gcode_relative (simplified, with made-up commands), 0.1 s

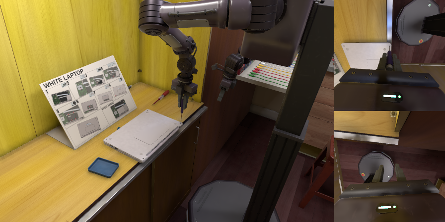R 254 -182 842, 17 3 -99, 16 -99 0, 32. L 347 80 885, 0 0 -100, -99 11 0, 15. Base. Camera -105 1006 1501, 42 -73 -54, -85 -53 5

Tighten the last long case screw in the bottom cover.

T2 G91 G1 X0.1 Y0.5 Z-0.1 A0.2 B-0.1 C11.0 S0.1
